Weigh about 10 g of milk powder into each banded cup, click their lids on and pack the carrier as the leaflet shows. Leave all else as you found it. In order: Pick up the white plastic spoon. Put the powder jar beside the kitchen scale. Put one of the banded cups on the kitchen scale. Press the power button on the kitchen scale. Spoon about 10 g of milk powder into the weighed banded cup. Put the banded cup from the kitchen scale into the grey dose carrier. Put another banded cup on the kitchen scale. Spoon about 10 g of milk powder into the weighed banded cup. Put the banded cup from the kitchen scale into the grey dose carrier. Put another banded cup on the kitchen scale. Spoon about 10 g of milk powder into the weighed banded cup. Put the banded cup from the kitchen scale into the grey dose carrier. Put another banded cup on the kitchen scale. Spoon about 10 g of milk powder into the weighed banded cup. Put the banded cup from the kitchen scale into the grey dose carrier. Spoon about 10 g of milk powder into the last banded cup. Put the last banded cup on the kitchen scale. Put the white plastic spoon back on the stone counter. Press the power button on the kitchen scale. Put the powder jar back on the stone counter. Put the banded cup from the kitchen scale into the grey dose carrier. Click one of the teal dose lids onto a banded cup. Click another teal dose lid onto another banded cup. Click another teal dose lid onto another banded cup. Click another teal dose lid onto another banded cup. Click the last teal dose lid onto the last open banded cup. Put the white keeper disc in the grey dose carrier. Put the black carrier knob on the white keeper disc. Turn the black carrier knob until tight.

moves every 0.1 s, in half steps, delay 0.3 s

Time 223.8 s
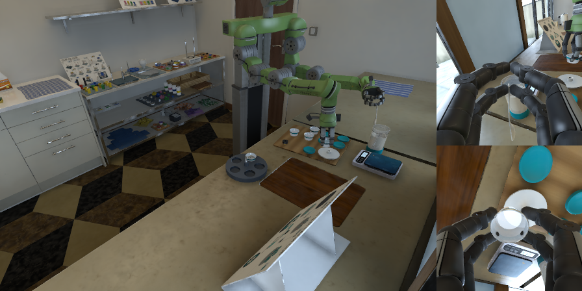C532 R620659507512599496528500596031t519477646i518524646m482524646r482477646e575605575 L697633557476499403406526523000t518507646i518494646m482493646r482508647e653631668

B501499501
B502499503
B503498504
B503497505
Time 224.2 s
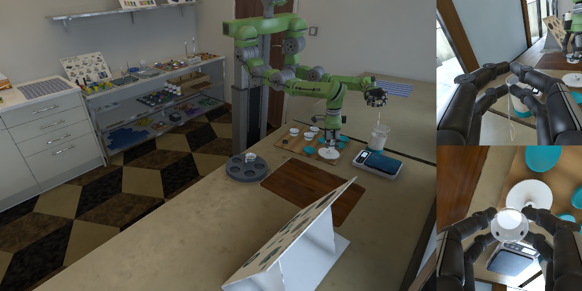C532 R624660505512599497526500597031t519477646i518524646m482524646r482477646e576605574 L698634556478500402406526521000t518507646i518494646m482493646r482508647e652631667

B504497506
B505496507
B506496508
B506495509
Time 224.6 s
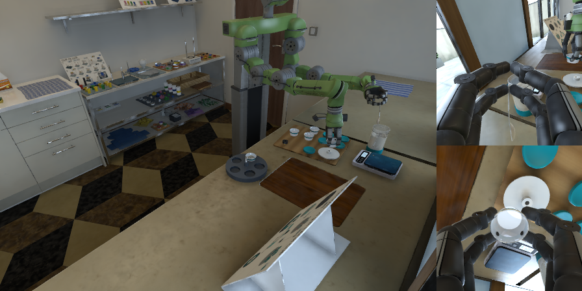C532 R626660505512599497524500597031t519477646i518524646m482524646r482477646e578605572 L700633557479500402405526520000t518507646i518494646m482493646r482508647e653631666

B506495510
B506495510
B507494510
B508494511
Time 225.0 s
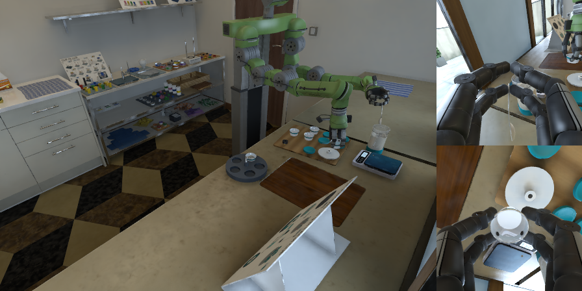C532 R630659503512599497522500598031t519477646i518524646m482524646r482477646e580605569 L703633557482500402405526518000t518507646i518494646m482493646r482508647e652631666

B508494512
B508494512
Rt499504499m501491497r501508498 B508493513
B509493513
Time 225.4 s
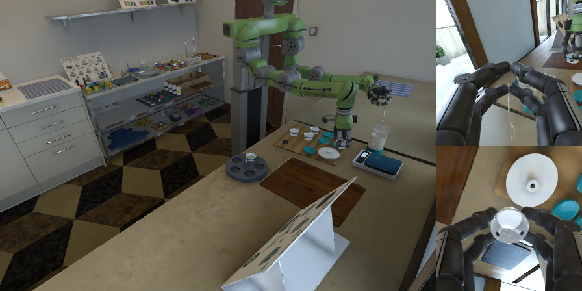C532 R635660501513599498519500598031t519477646i518524646m482524646r482477646e584605566 L707633558485500401404526515000t518507646i518494646m482493646r482508647e653631664

B509493513
B508493513
B508493513
B508494512
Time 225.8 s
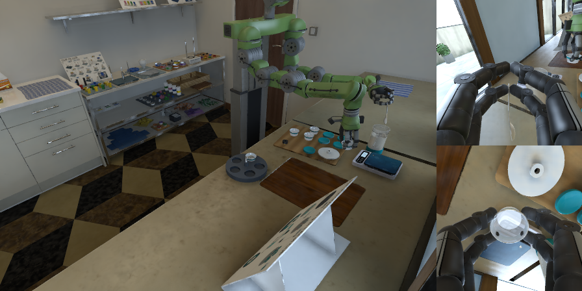C532 R642659499513599498515500599031t518477646i518524646m482523646r482477646e588605561 L711633559489500401404526511000t518507646i518494646m482493646r482508647e653631663

B508494511
B508494511
B507494511
B507494511
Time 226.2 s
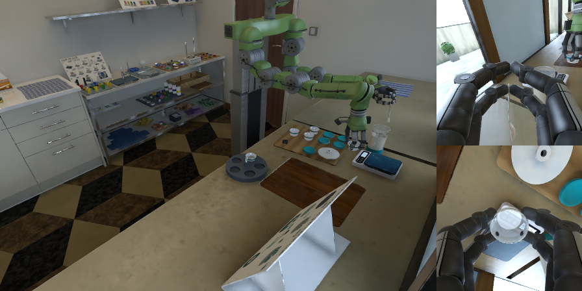C532 R648660498513599499511500599031t518477646i518524646m482523646r482477646e592605558 L715633560492500400404526507000t518507646i518494646m482493646r482508647e653631662

B507495510
B506495509
B505496508
B505496507
